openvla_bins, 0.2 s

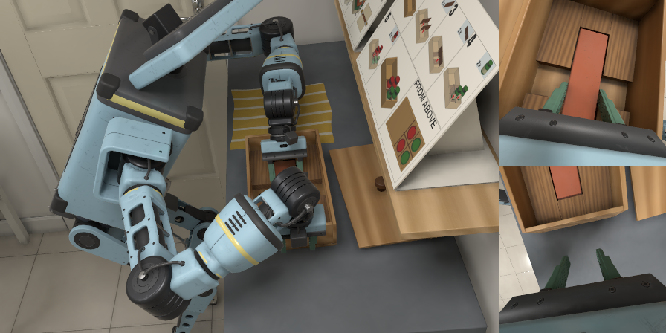R 102 167 1196, 9 58 81, 99 -11 -3, 50. L 95 49 1425, 10 98 18, -99 10 5, 56. Camera 1038, -10 -73 -68

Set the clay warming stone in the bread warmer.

128 128 128 128 128 128 115 128 129 128 130 128 128 180
